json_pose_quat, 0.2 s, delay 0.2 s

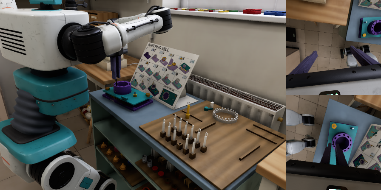R 406 10 862, 1 0 -100, 100 -9 1, 16. L 399 324 1007, 0 0 -100, 0 -100 0, 128. Base. Camera -358 -750 1236, 73 55 -41, 61 -79 1
{"right": {"position": [0.406, 0.010, 0.862], "rotation": [0.001, 0.740, 0.673, 0.004], "gripper": 0.016}, "left": {"position": [0.399, 0.324, 1.007], "rotation": [0.000, 1.000, 0.000, 0.000], "gripper": 0.128}, "base": [0.000, 0.000, 0.000]}

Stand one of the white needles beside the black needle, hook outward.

{"right": {"position": [0.372, -0.086, 0.867], "rotation": [-0.001, 0.617, 0.787, -0.001]}}
